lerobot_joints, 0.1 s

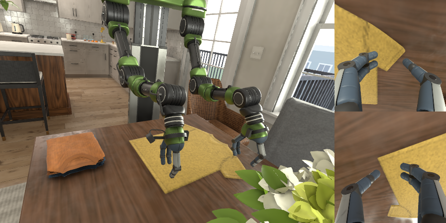R joints -16 40 61 -10 -61 -165, 742 -43 78, 0 0 -100, -100 -5 0, 44, tips 0 -31 146, 12 30 147, -12 30 147. L joints 3 33 72 -10 -66 -165, 726 272 77, 0 0 -100, 96 30 0, 55, tips 0 37 146, 12 -35 147, -12 -35 147. Torso joints 553. Base. Camera 1158 -210 465, -87 28 -39, 26 96 12
{"right_j1.pos": -16.4, "right_j2.pos": 39.8, "right_j3.pos": 60.6, "right_j4.pos": -9.9, "right_j5.pos": -61.4, "right_j6.pos": -164.7, "right_grip.pos": 35, "right_thumb_x.pos": 0.0, "right_thumb_y.pos": -31.2, "right_thumb_z.pos": 145.5, "right_index_x.pos": 11.5, "right_index_y.pos": 30.2, "right_index_z.pos": 146.6, "right_middle_x.pos": -11.5, "right_middle_y.pos": 30.2, "right_middle_z.pos": 146.6, "left_j1.pos": 3.0, "left_j2.pos": 32.9, "left_j3.pos": 72.5, "left_j4.pos": -9.9, "left_j5.pos": -66.4, "left_j6.pos": -165.0, "left_grip.pos": 43, "left_thumb_x.pos": 0.0, "left_thumb_y.pos": 36.5, "left_thumb_z.pos": 145.7, "left_index_x.pos": 11.5, "left_index_y.pos": -35.3, "left_index_z.pos": 146.5, "left_middle_x.pos": -11.5, "left_middle_y.pos": -35.3, "left_middle_z.pos": 146.5, "t1.pos": 552.7, "forward.pos": 0.0, "left.pos": 0.0, "turn_left.pos": 0.0}

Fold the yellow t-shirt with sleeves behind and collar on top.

{"right_j1.pos": -16.4, "right_j2.pos": 39.9, "right_j3.pos": 60.2, "right_j4.pos": -9.9, "right_j5.pos": -61.1, "right_j6.pos": -164.6, "right_grip.pos": 35, "right_thumb_x.pos": 0.0, "right_thumb_y.pos": -31.5, "right_thumb_z.pos": 145.5, "right_index_x.pos": 11.5, "right_index_y.pos": 30.4, "right_index_z.pos": 146.3, "right_middle_x.pos": -11.5, "right_middle_y.pos": 30.4, "right_middle_z.pos": 146.3, "left_j1.pos": 3.0, "left_j2.pos": 32.9, "left_j3.pos": 72.1, "left_j4.pos": -10.0, "left_j5.pos": -66.0, "left_j6.pos": -165.0, "left_grip.pos": 44, "left_thumb_x.pos": 0.0, "left_thumb_y.pos": 36.8, "left_thumb_z.pos": 145.8, "left_index_x.pos": 11.5, "left_index_y.pos": -35.7, "left_index_z.pos": 146.6, "left_middle_x.pos": -11.5, "left_middle_y.pos": -35.7, "left_middle_z.pos": 146.6, "t1.pos": 553.0, "forward.pos": 0.0, "left.pos": 0.0, "turn_left.pos": 0.0}
